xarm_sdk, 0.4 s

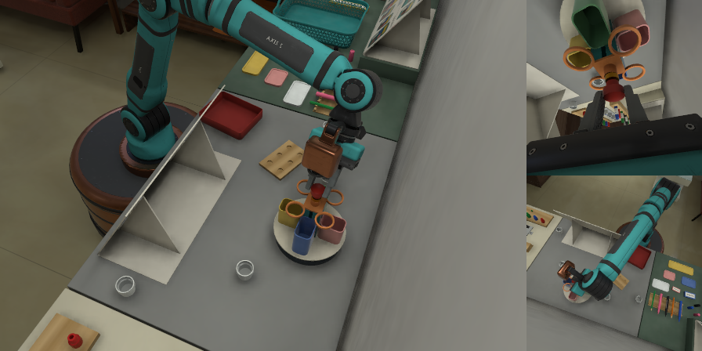R 836 -152 200, 4 -55 -84, 100 6 0, 31. Base. Camera 1050 -690 932, -35 52 -78, 81 58 3
arm.set_servo_cartesian([836.3, -151.6, 199.9, 179.8, 33.2, 93.5])
arm.set_gripper_position(237)
base.move(0.0, 0.0, 0.0)

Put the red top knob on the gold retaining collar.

arm.set_servo_cartesian([837.2, -151.3, 199.2, 179.8, 33.0, 59.7])
arm.set_gripper_position(0)
